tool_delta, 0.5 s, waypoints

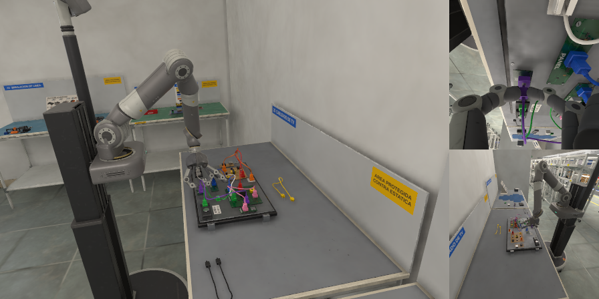R -161 669 1224, 10 91 -40, 98 -1 20, 9, tips 0 -18 157, 30 126 156, 0 15 160, -30 126 155. Base. Camera 739, -2 36 93, 100 6 0

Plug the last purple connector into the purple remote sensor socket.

R500499508501500500491t500511495i500500500m500479489r500500500 B500500500
